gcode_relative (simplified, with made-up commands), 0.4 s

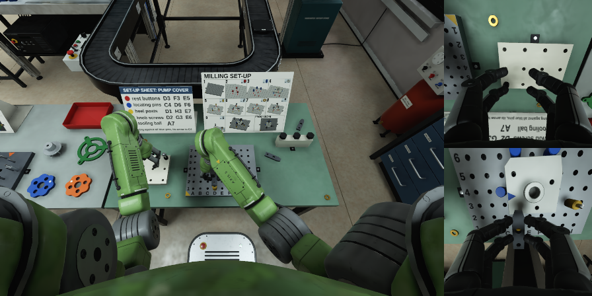R 382 33 100, 0 -1 -100, 0 -100 1, 16, tips 18 -15 146, 18 17 146, -18 17 146, -18 -16 146. L 430 306 119, 0 0 -100, -1 100 0, 34, tips 18 25 147, 18 -25 147, -18 -25 147, -18 25 147. Base. Head 0 60. Camera 100 3 809, 50 0 -87, 0 -100 0

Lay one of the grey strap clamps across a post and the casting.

T1 G91 G1 X-0.3 Y-0.2 Z-10.6 A-0.3 B0.1 C0.4 S1.5
T2 G91 G1 X-0.2 Y-0.7 Z0.3 A0.0 B0.0 C0.0 S34.4
